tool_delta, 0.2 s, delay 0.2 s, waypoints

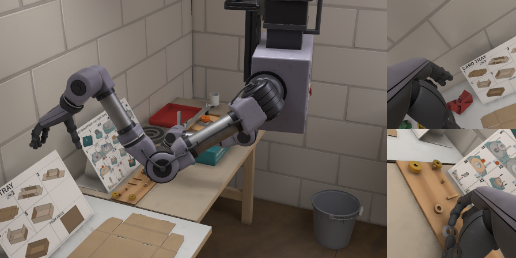R -184 1172 1983, 0 100 0, -100 0 -10, 7, tips 15 30 108, 22 59 109, 5 44 65, -12 41 58, -27 38 53. L -392 675 1334, 0 100 0, 97 0 -24, 96, tips 15 12 123, 26 -105 124, 5 -106 125, -16 -106 122, -40 -102 103. Base. Camera 1202, -1 43 90, 100 1 0

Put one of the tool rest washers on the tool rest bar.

R478490469500500498493t501504498i499496498m500500499r500500500l500500500 L500500501t500500500 B500500500
